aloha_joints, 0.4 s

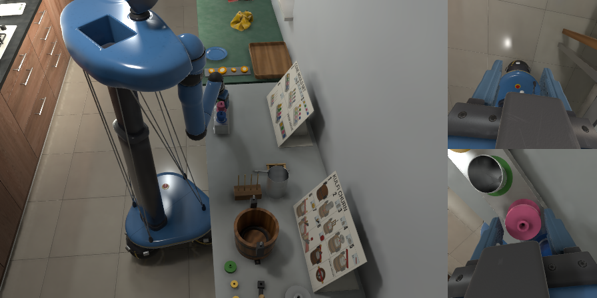R joints -30 -1 110 -3 -94 9, 432 -27 117, 25 9 -97, 34 -94 0, 63. L joints 50 5 100 0 -100 0, 339 525 94, 5 7 -100, 77 -64 0, 58. Torso joints 744. Base. Camera -688 -1220 1587, 46 48 -75, 72 -69 0
[0.873, 0.088, 1.747, -0.003, -1.751, 0.000, 0.62, -0.519, -0.020, 1.923, -0.048, -1.645, 0.160, 0.68, 0.744, 0.000, 0.000, 0.000]

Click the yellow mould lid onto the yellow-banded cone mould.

[0.873, 0.088, 1.746, -0.003, -1.750, 0.000, 0.62, -0.519, -0.001, 1.980, -0.045, -1.714, 0.162, 0.68, 0.744, 0.000, 0.000, 0.000]
